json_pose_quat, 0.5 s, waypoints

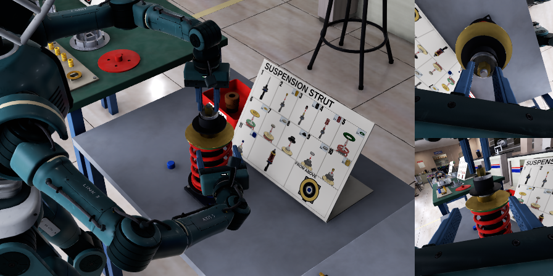R 482 -132 995, 14 99 1, 99 -14 0, 80. L 501 0 1046, 0 1 -100, -92 39 1, 31. Base. Camera 148 -1304 2022, 20 75 -63, 96 -29 -4
{"right": {"position": [0.482, -0.132, 0.995], "rotation": [0.465, -0.531, -0.464, -0.535], "gripper": 0.080}, "left": {"position": [0.501, 0.000, 1.046], "rotation": [0.002, -0.552, 0.834, 0.007], "gripper": 0.031}, "base": [0.000, 0.000, 0.000]}

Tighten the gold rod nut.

{"right": {"rotation": [0.466, -0.530, -0.463, -0.536]}, "left": {"rotation": [0.002, -0.531, 0.847, 0.007], "gripper": 0.009}}
